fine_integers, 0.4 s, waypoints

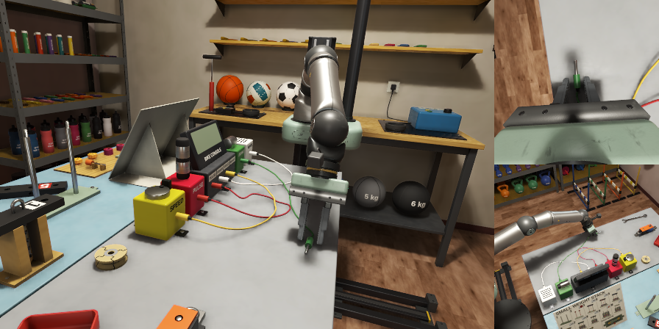R 834 99 20, 40 -2 -91, -5 -100 0, 28. Base. Camera 1398 118 347, -91 -26 -32, -29 95 5
83357,9855,2005,30643,-773,6484,2766,0,0,0

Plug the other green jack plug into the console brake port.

83332,9818,1561,30636,-779,6512,2766,5,6,0
